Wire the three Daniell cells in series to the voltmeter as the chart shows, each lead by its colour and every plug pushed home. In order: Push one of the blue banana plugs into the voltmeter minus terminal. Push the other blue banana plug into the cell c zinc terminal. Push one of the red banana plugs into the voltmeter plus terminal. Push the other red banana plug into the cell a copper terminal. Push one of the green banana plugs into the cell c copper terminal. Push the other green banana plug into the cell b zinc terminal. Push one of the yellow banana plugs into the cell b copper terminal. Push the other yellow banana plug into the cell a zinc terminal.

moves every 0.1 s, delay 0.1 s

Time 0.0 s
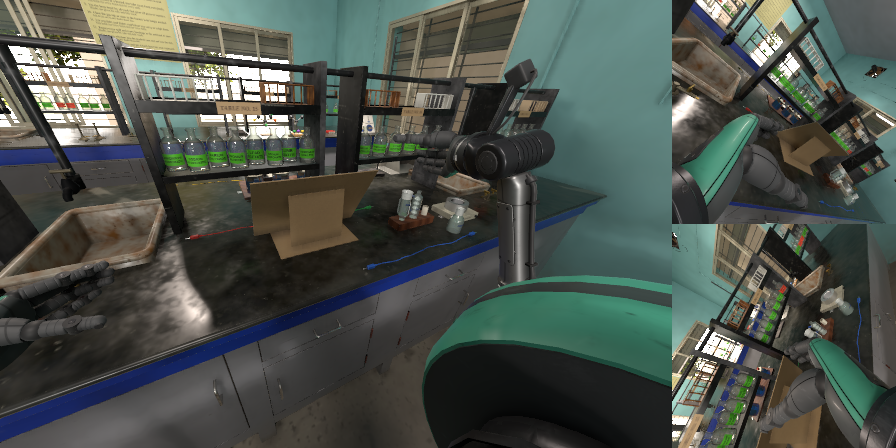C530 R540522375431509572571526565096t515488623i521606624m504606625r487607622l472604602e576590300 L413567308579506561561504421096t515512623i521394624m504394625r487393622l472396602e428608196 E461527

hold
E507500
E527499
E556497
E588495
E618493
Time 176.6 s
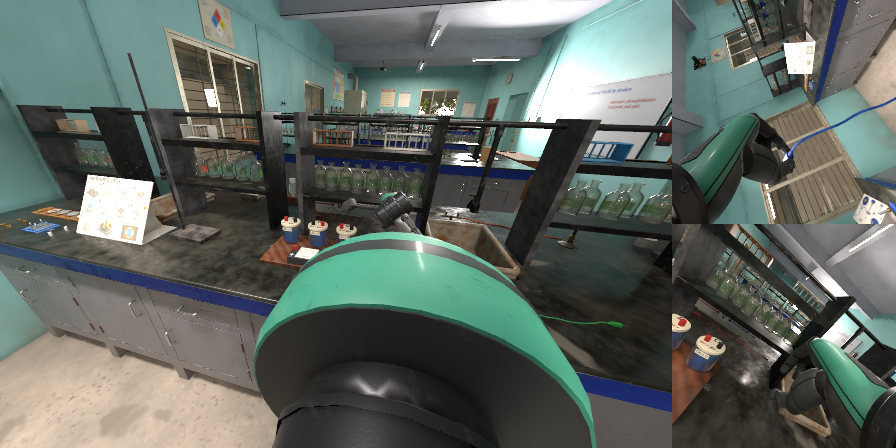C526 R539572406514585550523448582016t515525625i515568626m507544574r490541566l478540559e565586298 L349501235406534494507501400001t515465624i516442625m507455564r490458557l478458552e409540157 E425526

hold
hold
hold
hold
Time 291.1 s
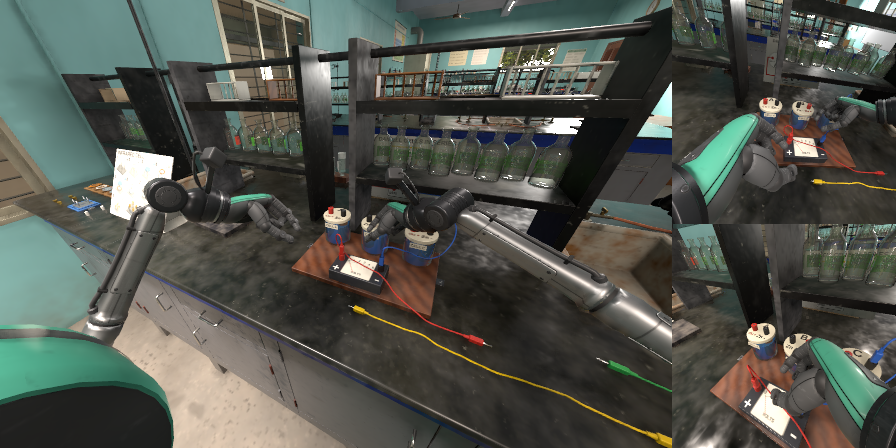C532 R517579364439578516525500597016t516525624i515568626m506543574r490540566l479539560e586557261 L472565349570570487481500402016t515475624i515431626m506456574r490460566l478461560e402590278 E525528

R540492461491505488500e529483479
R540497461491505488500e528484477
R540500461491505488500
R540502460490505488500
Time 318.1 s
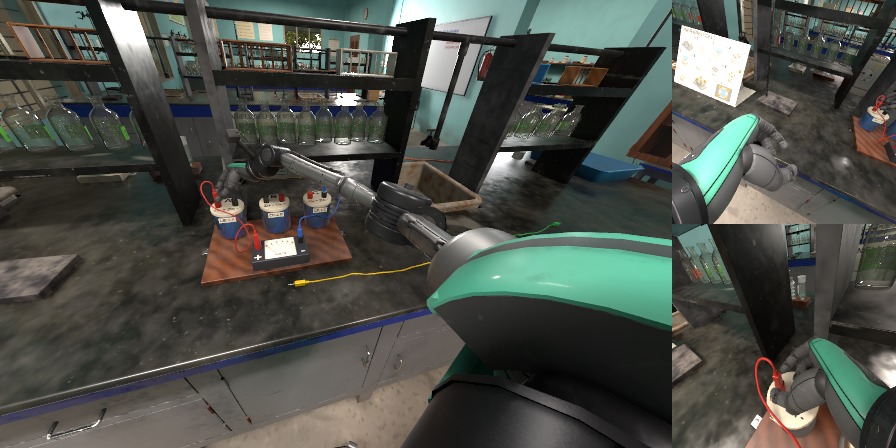C536 R418583389439571464449500586015t516526624i516568626m507543571r490541562l478540554e528554334 L375564256541570558582500443016t515475624i515431626m506456574r490460566l478461560e411589163 E459533

R510485506m500500502r500500502l501499504
R518476506r500500501l500500502
R523470502500501500500
R528468490500502499500l500500501
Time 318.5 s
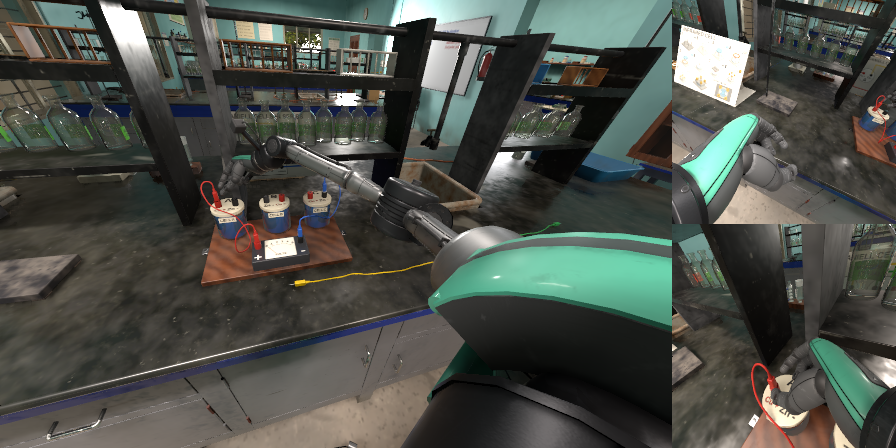C536 R423576391439571465450500586015t515526624i516568626m507543574r490541566l478539559e530552335 L375564256541570558582500443016t515475624i515431626m506456574r490460566l478461560e412589163 E459533

R531470474501504497500
R535476463501505496500
R539481461501505496500e555485495
R545489464500504497500
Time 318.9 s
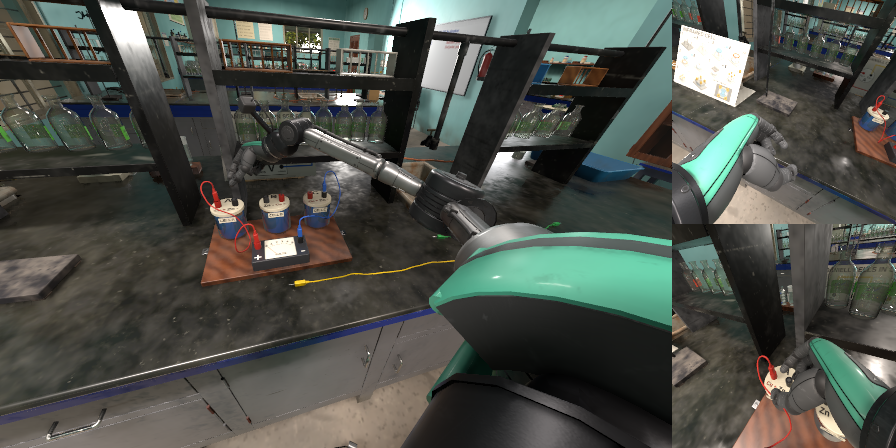C536 R436565381439574470456500590015t515526624i516568626m507543574r490541566l478539560e548548335 L375564256541570558582500443016t515475624i515431626m506456574r490460566l478461560e411589163 E459533

R549495469500504497500
R552500473500503497500
R554503477500502497500
R555506479500502498500
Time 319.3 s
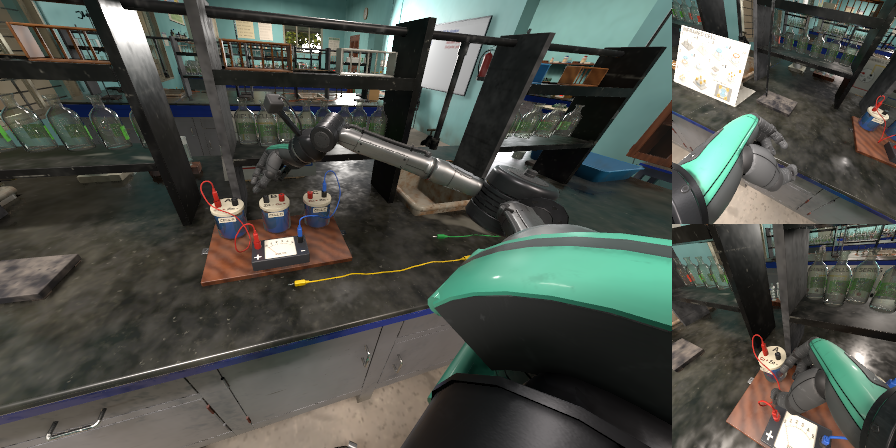C536 R456563369441577475461500592015t515526624i516568626m507543574r490541566l478539560e570543329 L375564256541570558582500443016t515475624i515431626m506456574r490460566l478461560e411589163 E459533

R555507480500502498500
R555508480
R556507482500501498500
R557508484500502498500
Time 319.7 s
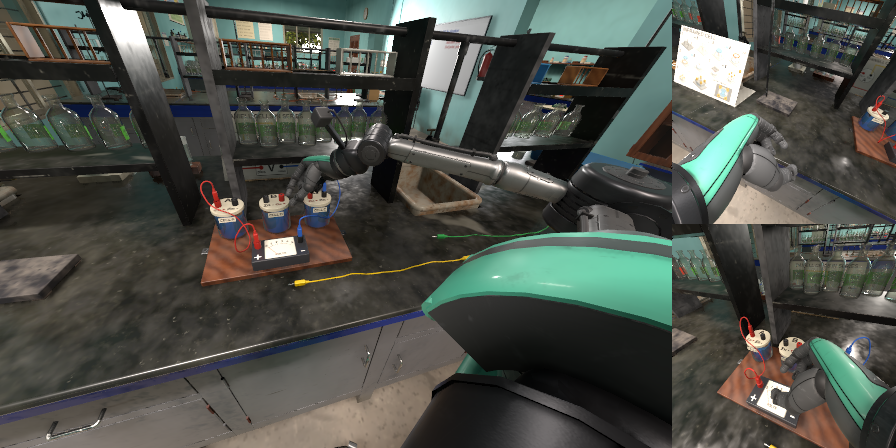C536 R478566361442578477464501593015t515526624i516568626m507543574r490541566l478539560e591536315 L375564256541570558582500443016t515475624i515431626m506456574r490460566l478461560e411589163 E459533

R557509487500503498500e534479448
R557511490500503498500
R558511493500502498500
R558513496500502498500
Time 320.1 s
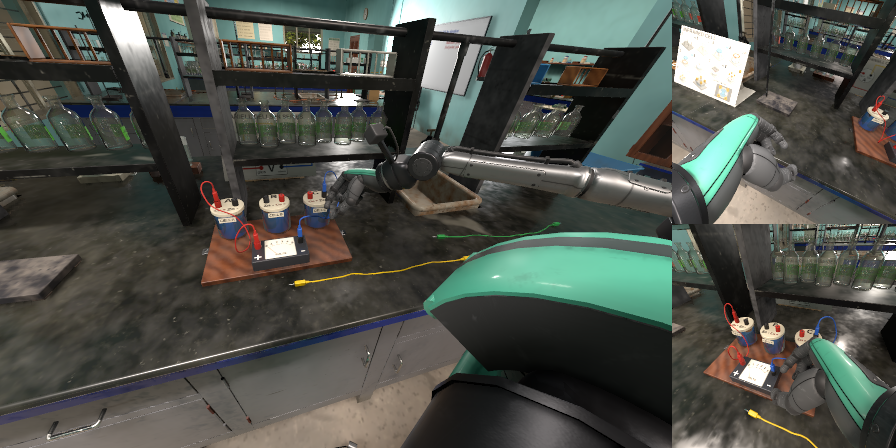C536 R501570356443580480468501595015t515526624i516568626m507543574r490541566l478539560e604527295 L375564256541570558582500443016t515475624i515431626m506456574r490460566l478461560e411589163 E459533

R558513499500503498500
R558513502500503497500
R558514505500503497500
R557515507500503498500
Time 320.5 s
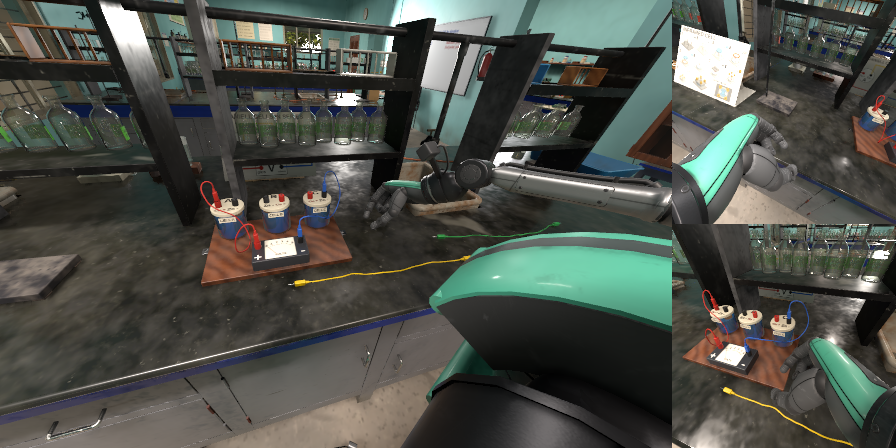C536 R524575355444581483472501596015t515526624i516568626m507543574r490541566l478539560e610525276 L375564256541570558582500443016t515475624i515431626m506456574r490460566l478461560e411589163 E459533

R557516508500503498500
R556515510500503498500
R555516513500503497500
R554516515500503497500
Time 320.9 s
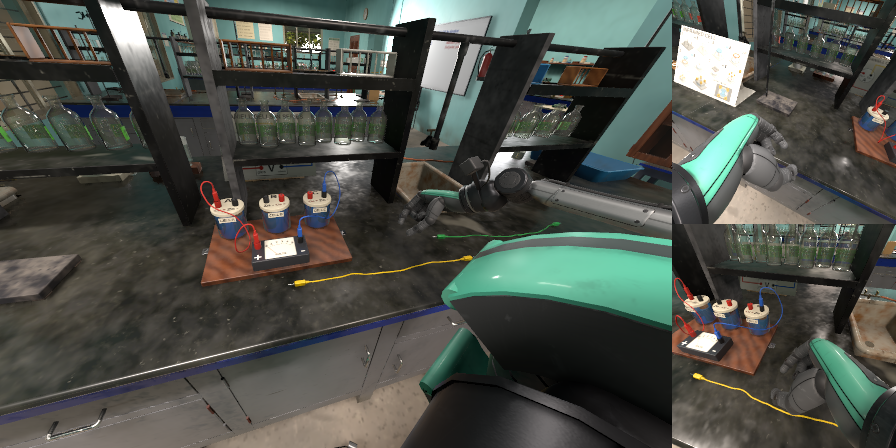C536 R547581359445582485476501597015t515526624i516568626m507543574r490541566l478539560e612530266 L375564256541570558582500443016t515475624i515431626m506456574r490460566l478461560e411589163 E459533

R554517516501502497500
R554517516501503498500
R553517516500503498500
R553516516500503497500
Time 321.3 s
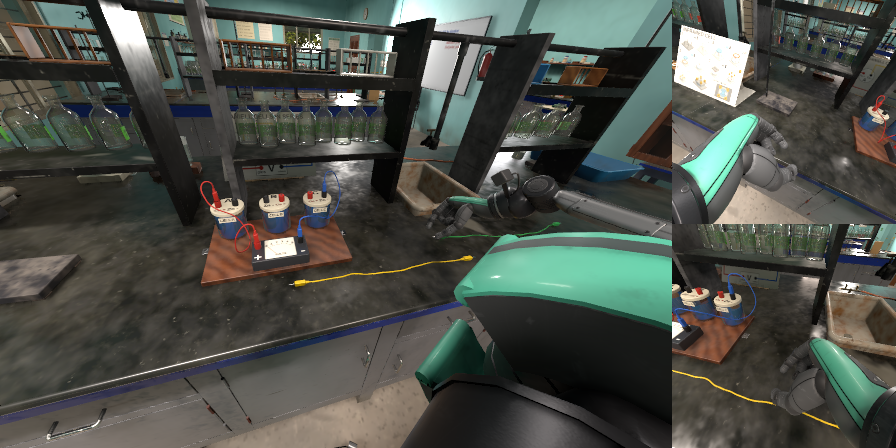C536 R569588366447584488480501598015t515526624i516568626m507543574r490541566l478539560e612535265 L375564256541570558582500443016t515475624i515431626m506456574r490460566l478461560e411589163 E459533

R553516516501503497500
R552517517501503497500
R549517518500503498500
R542518520500503498500
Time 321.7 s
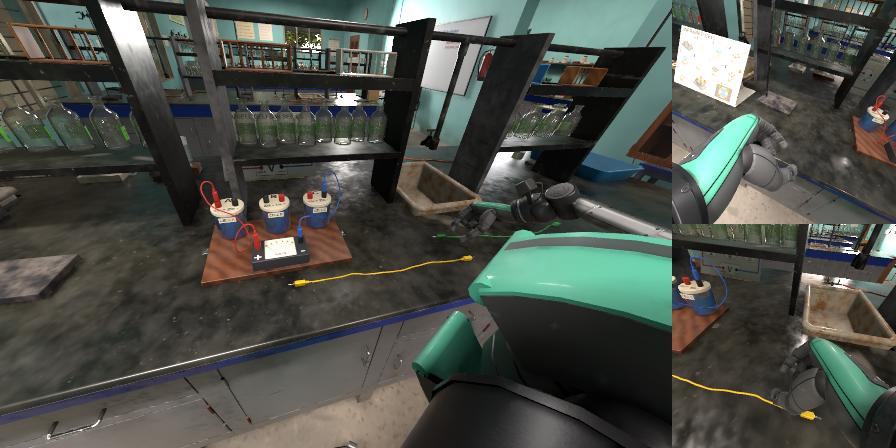C536 R590595373449586491484501599015t515526624i516568626m507543574r490541566l478539560e612541270 L375564256541570558582500443016t515475624i515431626m506456574r490460566l478461560e411589163 E459533

R533519523501504497500
R521520526501504497500
R509519526501503498500
R500518526501502498500
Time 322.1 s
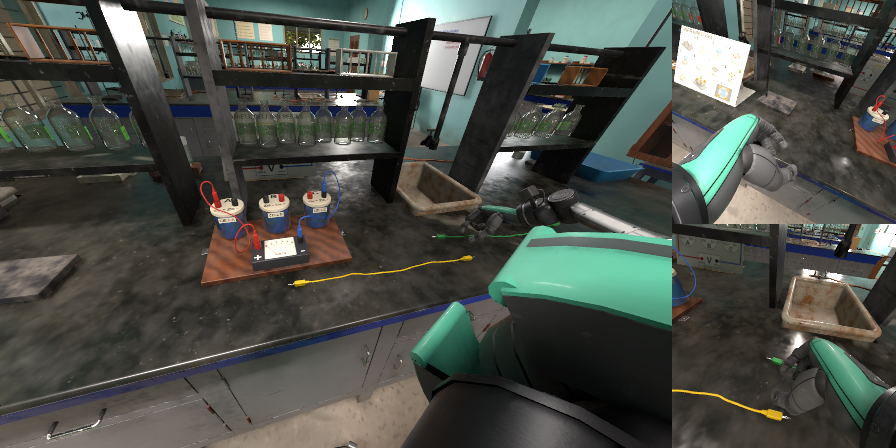C536 R602603382451587493488501599015t515526624i516568626m507543574r490541566l478539560e610545281 L375564256541570558582500443016t515475624i515431626m506456574r490460566l478461560e411589163 E459533

R496516525501502498500
R495514521500502498500
R495511516500502498500
R497507511
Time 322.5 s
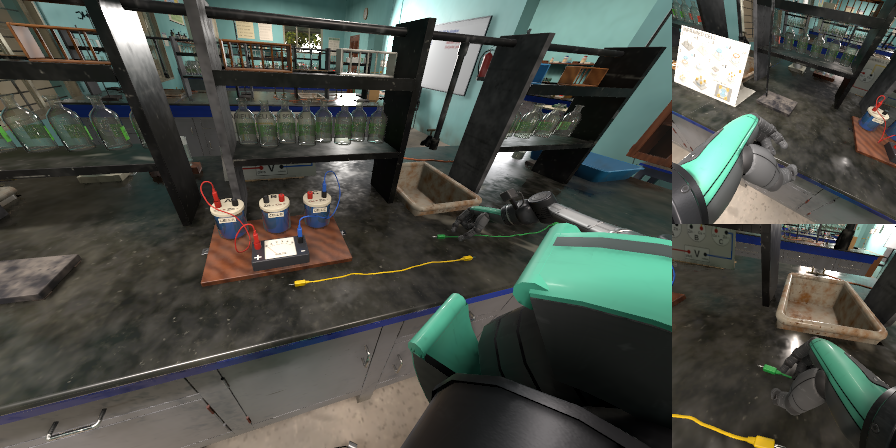C536 R601609392452588495490501600015t515526624i516568626m507543574r490541566l478539560e606547291 L375564256541570558582500443016t515475624i515431626m506456574r490460566l478461560e411589163 E459533

hold
hold
hold
R500500500
